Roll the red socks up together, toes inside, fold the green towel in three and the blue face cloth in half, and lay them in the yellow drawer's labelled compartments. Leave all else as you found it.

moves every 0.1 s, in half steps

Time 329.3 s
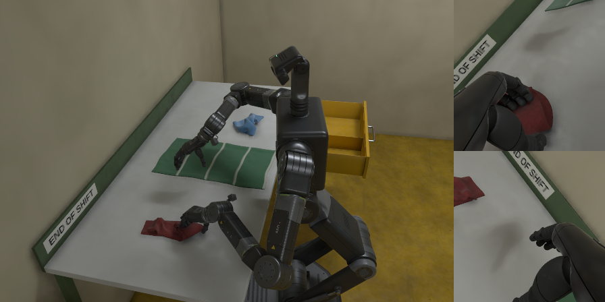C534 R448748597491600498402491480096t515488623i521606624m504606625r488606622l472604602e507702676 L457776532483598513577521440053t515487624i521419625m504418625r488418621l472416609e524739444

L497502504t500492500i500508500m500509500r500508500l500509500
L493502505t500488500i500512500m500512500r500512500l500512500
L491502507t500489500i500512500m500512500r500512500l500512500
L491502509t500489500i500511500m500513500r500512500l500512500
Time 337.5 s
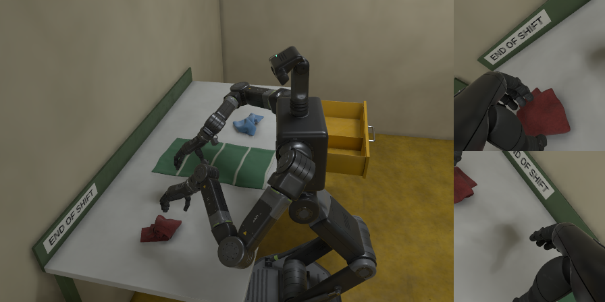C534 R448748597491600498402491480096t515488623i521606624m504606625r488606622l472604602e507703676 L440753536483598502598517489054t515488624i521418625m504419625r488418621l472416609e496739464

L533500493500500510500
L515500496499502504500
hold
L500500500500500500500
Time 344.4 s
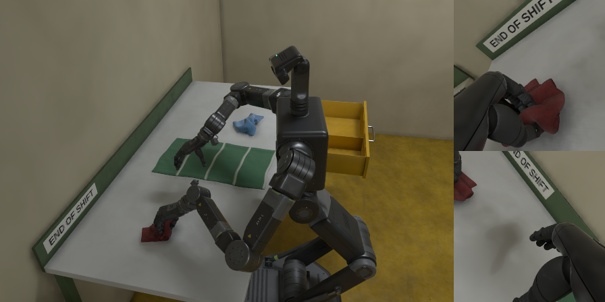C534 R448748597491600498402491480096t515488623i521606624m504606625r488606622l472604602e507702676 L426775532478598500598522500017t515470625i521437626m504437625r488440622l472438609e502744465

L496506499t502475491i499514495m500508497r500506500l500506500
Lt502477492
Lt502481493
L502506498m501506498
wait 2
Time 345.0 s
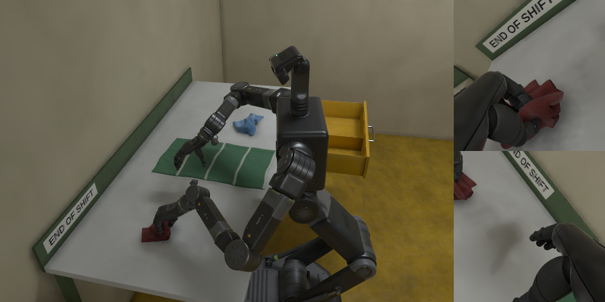C534 R448748597491600498402491480096t515488623i521606624m504606625r488606622l472604602e507702676 L426774532478598500598522500009t516464623i521440625m504440625r487443623l472444609e501744465

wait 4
L514506498501500496500
L529504498501498494500
L551502498499498492500
L567500497500500490500
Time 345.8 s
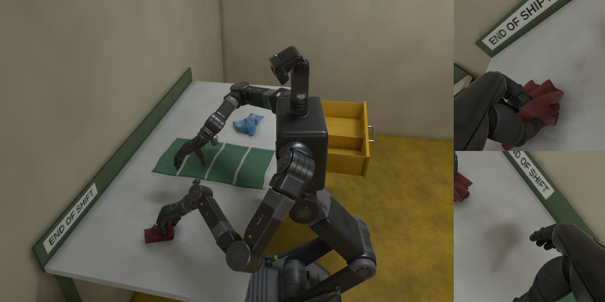C534 R448748597491600498402491480096t515488623i521606624m504606625r488606622l472604602e507702676 L431774532481598500598519500008t516464623i521440625m504440625r487443623l472444609e503745464

L571496497500500488500
L559490497501500484500
L527482498499500478500
L494472499498500471500
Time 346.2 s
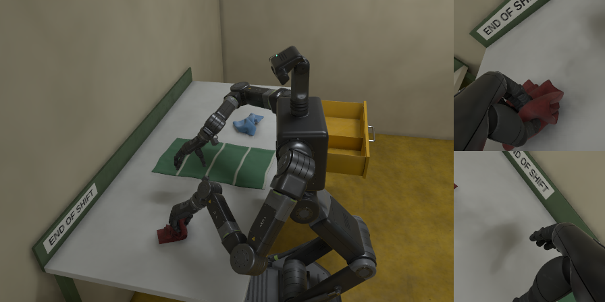C534 R448748597491600498402491480096t515488623i521606624m504606625r488606622l472604602e507702676 L442772532491600500600509500008t516464623i521441625m504441625r487444623l472444609e505745462

L467468501499500465500
L455470501500500464500e436468534
L449478500500500464500
L447486500499500465500
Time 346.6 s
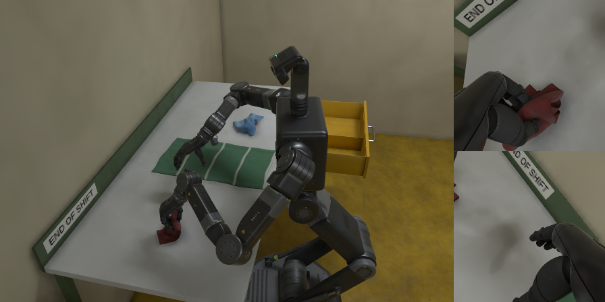C534 R448748597491600498402491480096t515488623i521606624m504606625r488606622l472604602e507702676 L434767532516599500599484500008t516464623i521441625m504441625r487444622l472444609e493739469

L447492500499500465500m500505498r500502499
L449496500499500465500
L449502500499500465500t501481493
L449510500499500465500
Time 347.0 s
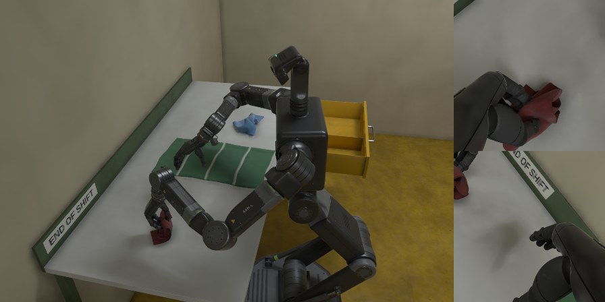C534 R448748597491600498402491480096t515488623i521606624m504606625r488606622l472604602e507702676 L424767532541591500591459500008t516464623i521441625m504441624r487445622l472444609e482733480

L452518498499500467500i500511497
L456522499501500470500l500501500
L468520499499498478500m500505499r500502500
L480514497500498486500i499511496m500506498
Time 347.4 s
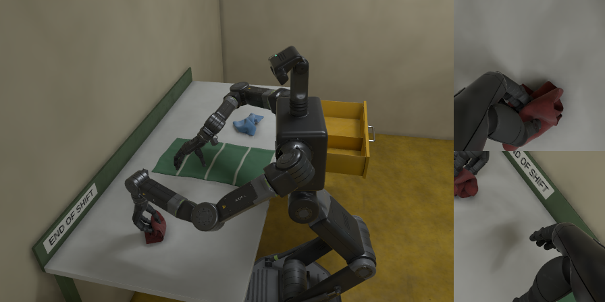C534 R448748597491600498402491480096t515488623i521606624m504606625r488606622l472604602e507702676 L416770532560580500580440500007t516465624i521442625m504442624r487445622l472444609e474724492

L492506497t501480492
L498500498500500500500t501479492r501502499l501501500
hold
hold
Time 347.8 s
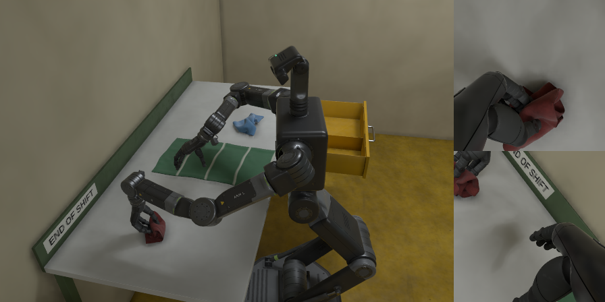C534 R448748597491600498402491480096t515488623i521606624m504606625r488606622l472604602e507702676 L414771532562578500578438500007t516465624i521443625m504443624r488446622l473446609e473723495

Lr500502500
L502500498
hold
Li500511496
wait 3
Lt501480493i499510497r500501499l499499500
Lt500489496i499503498m500499500r500495500l499494501
L500498498t499504500i500492500m500491501r500488500l499486501
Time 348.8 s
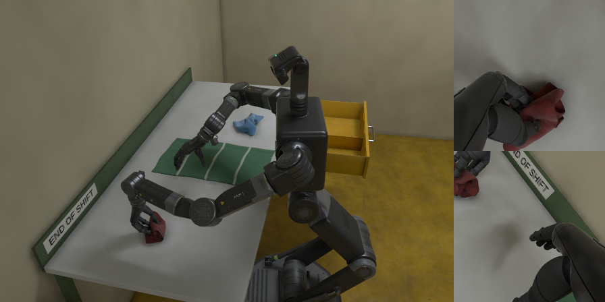C534 R448748597491600498402491480096t515488623i521606624m504606625r488606622l472604602e507702676 L415771532562578500578438500008t516465624i521443625m504443624r487445622l472444609e473723494

Lt499512500i500486500m500486501r500484500l500484500
Lt499514500i500487500m501487500r500488499l501490500
Lt499512500i500490500m501490500r500492499l501492499
Lt499506500i500493500m501493500
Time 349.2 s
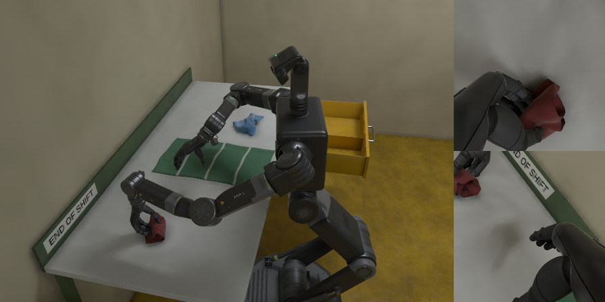C534 R448748597491600498402491480096t515488623i521606624m504606625r488606622l472604602e507702676 L414771532562578500578438500033t515478624i521430625m504429625r487430621l473429610e473723494

Lt499500500i500495501m500495501r500498500
Lt500498500i500495501m500495501l500499500
Lt501492499i500500501m499500500r500503500l500503500
L500500500t501486498i500505500m500503500
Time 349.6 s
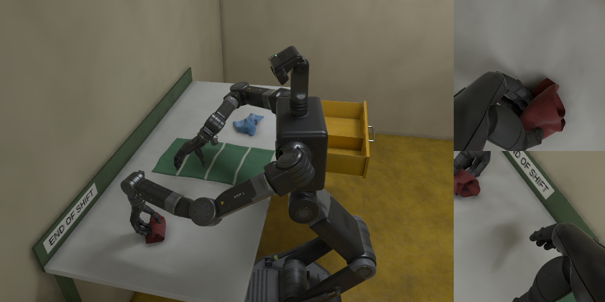C534 R448748597491600498402491480096t515488623i521606624m504606625r488606622l472604602e507702676 L414771532562578500578438500033t515476624i521428625m504427625r487430621l473427609e472723495

L498502500t502480495i500509498m500505499l500503500
Lt501484496m500504499r500502500l500502500
L500500498t500493499i500504499m500503500r500503500l500503500
L498498498500500502500t499502502i500500501m500501501l500503500
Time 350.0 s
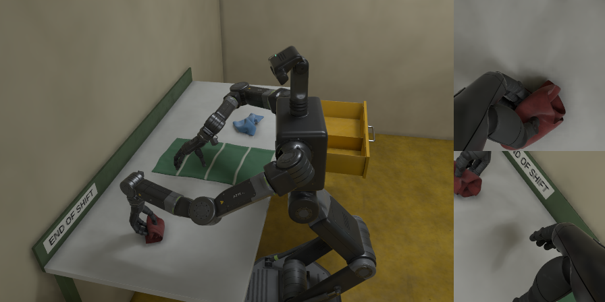C534 R448748597491600498402491480096t515488623i521606624m504606625r488606622l472604602e507702676 L414771532562578500578438500014t516462621i521435624m504432624r487433621l473431609e472722495

L494494499499500504500t499505502i500499501r500503500l500503500
L488490500500500510500t500504501
L480480499501500518500t500509502i500495501m500496501r500496501l500496501
L476466498500500526500t500516502i500488501m500490501r500488501l500488501
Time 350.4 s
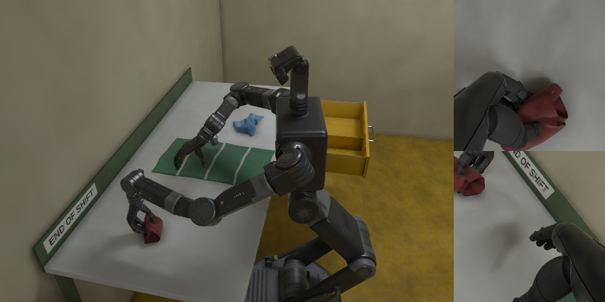C534 R448748597491600498402491480096t515488623i521606624m504606625r488606622l472604602e507702676 L410769532554584500584446500024t516470624i521432625m504430625r487433622l472430610e472722494

L484450497501500535500t499519501i500486500m500487500r500484500l500485500
R501498496 L496438497500500538500t500515500i500489500l500488499
R498498488 L510434489502502537500m500495500
R490498472500502500500 L516440478503504533500
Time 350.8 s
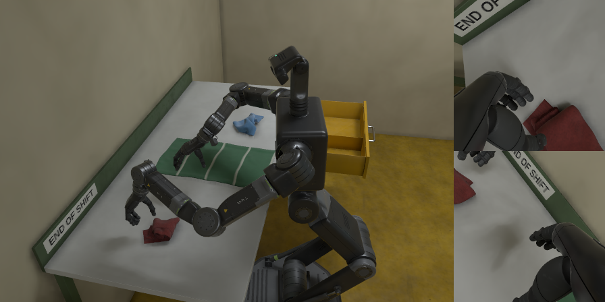C534 R447748595491600498402491480096t515488623i521606624m504606625r488606622l472604602e506703676 L408757531530595500595470499053t515487624i521419625m504419625r487419621l472416609e475725484

R478498448500506498500 L519458456502510527500t500501500e527508429
R468500424501506496500 L520474438503514521500e535506420
R460500407503508496500 L522486423504516515500
R457502398503508496500 L523492417504518513500
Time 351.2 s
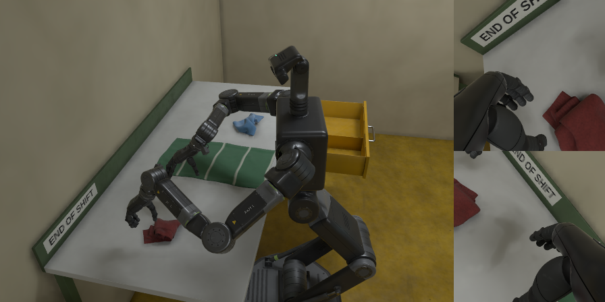C534 R440749579494600499401494485096t515488623i521606624m504606625r488606622l472604602e494705662 L412752518516599499598484489054t515488624i521419625m504418625r487418621l472416609e483727468

R456500394500510498500e430506390 L524492413504520513500
R456500396500510498500e441500389 L524492415504520513500
R456498396500508498500e451498385 L526490415504518515500
R455498398500508498500e462498383 L526492415504518515500
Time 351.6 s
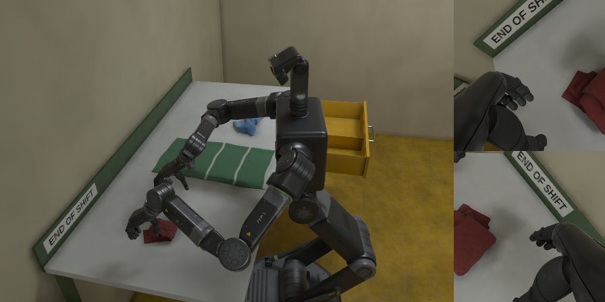C534 R431749557497600500400497491096t515488623i521606624m504606625r488606622l472604602e481705639 L416751500505600500597495475054t515488624i521419625m504418625r487418621l472416609e495726451

R455500398498510498500e470496380 L526492415504520515500
R455502400498510498500e479494379 L523494419502520512500
R457500404500508498500e485474380 L522492423502518512500
R463500415500506498500e493468392 L521492430502514511500
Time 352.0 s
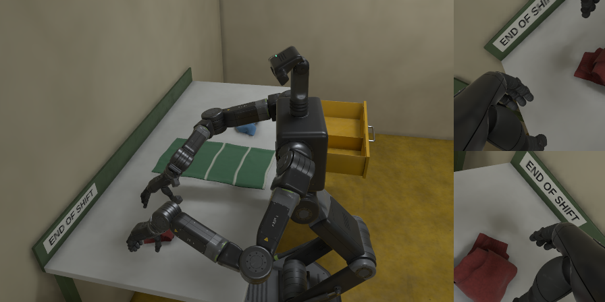C534 R422750536500600501400500498096t515488623i521606624m504606625r488606622l472604602e477703614 L420750483496600502592505462054t515488624i521419625m504418625r487418621l472416609e510721437

R472498437500506500500e500476413 L516492448503510509500
R482498463498504500500e503492444 L511494469501508506500
R492498487 L506496489
L502496498
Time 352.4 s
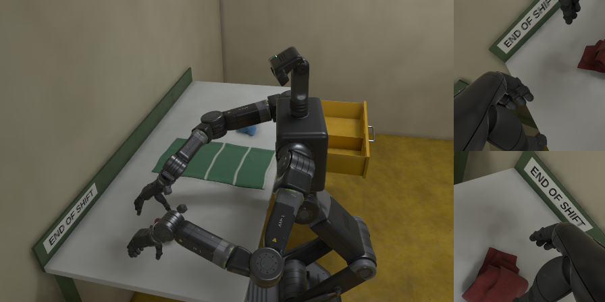C534 R418750528501600500400501500096t515488623i521606624m504606625r488606622l472604602e477700601 L422750477492600503590509458054t515488624i521419625m504418625r487418621l472416609e516717432

R502496502500500502500
R502498502
hold
L502498500
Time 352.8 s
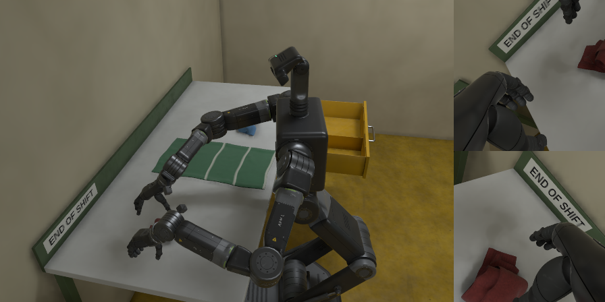C534 R418750528500600500400500500096t515488623i521606624m504606625r488606622l472604602e477700601 L422750476492600503590508458054t515488624i521419625m504418625r487418621l472416609e517717432

hold
R504496503
hold
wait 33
R510496514 L510498514502498502500
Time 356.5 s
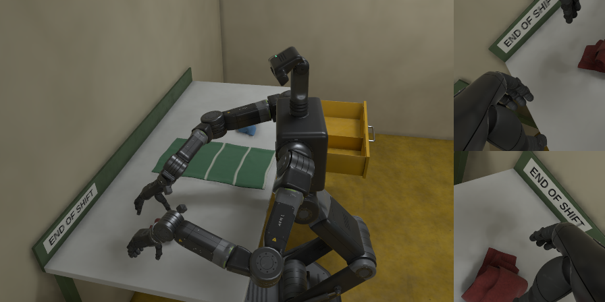C534 R418750528500600500400500500096t515488623i521606624m504606625r488606622l472604602e477700601 L422750476492600503590508458054t515488624i521419625m504418625r487418621l472416609e516717432

R521496532500498502500 L522500528502496502500
R536496556500496502500 L539500549502492502500
R549496577500494502500 L548500566501490504500
R557496588499494504500 L558502578501488504500
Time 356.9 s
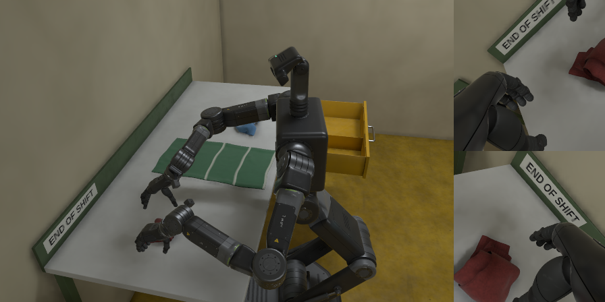C534 R424750538498600500400498497096t515488623i521606624m504606625r488606622l472604602e476701615 L428750485490599504592511463054t515488624i521419625m504418625r487418621l472416609e519718431

R560498595499492504500e513502609 L562504583501486504500
R560498593500492502500e520498606 L562504581501486504500
R560496595500492502500e528498606 L562504581501486504500
R562496595500492502500e536500603 L562504581501486504500
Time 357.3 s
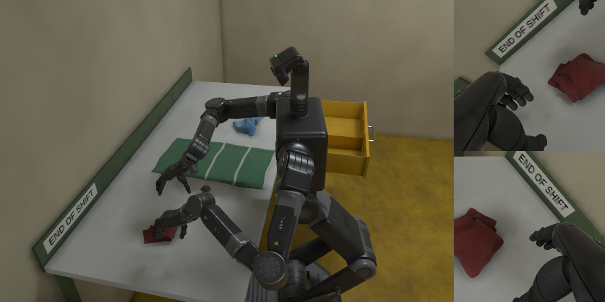C534 R436749557495600499400495492096t515488623i521606624m504606625r488606622l472604602e480702638 L441751502486599504595514472054t515488624i521419625m504418625r487418621l472416609e520725435

R562496597500492502500e545498600 L562504583501486506500
R560498595500494502500e551496597 L560504582501488506500
R558498592502494502500 L560504580501488504500
R559498590502492502500 L558504578501488504500
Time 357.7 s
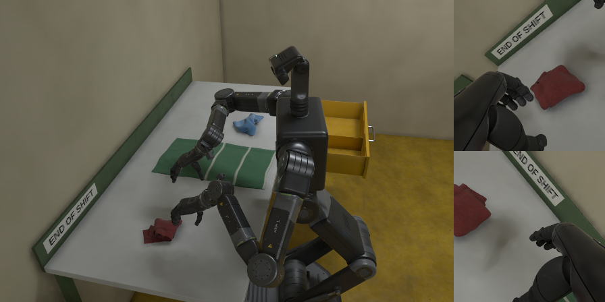C534 R448749577493600499401492487096t515488623i521606624m504606625r488606622l472604602e491701659 L453753519482598504597519482054t515488624i521419625m504418625r487418621l472416609e517739446

R554496583500492502500 L555504574501488504500
R540496565 L542502557500490502500
R528498543500498500500 L526502539500494502500
R513498520 L511500518
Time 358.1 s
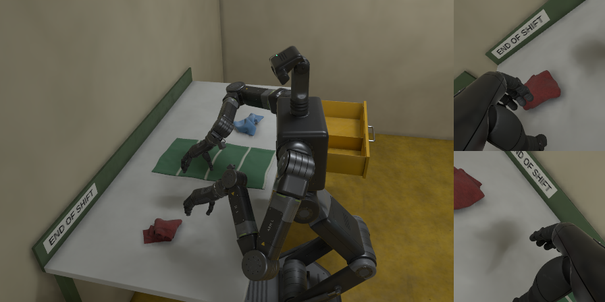C534 R457748591491600498402491484096t515488623i521606624m504606625r488606622l472604602e503701673 L461753531479598503597521489054t515488624i521419625m504418625r487418621l472416609e515749460

hold
R500498498 L500500498
hold
hold
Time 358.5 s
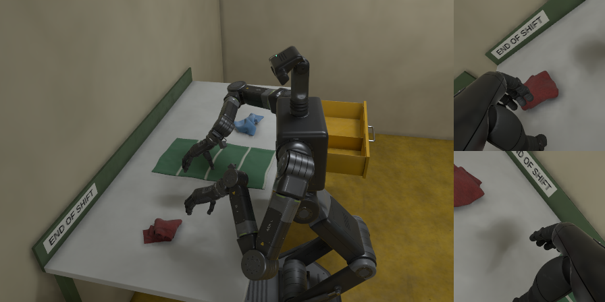C534 R457748592492600498402491484096t515488623i521606624m504606625r488606622l472604602e504701674 L462754532479598503597521489054t515488624i521419625m504418625r487418621l472416609e514749460

hold
hold
R498500500
L500500498
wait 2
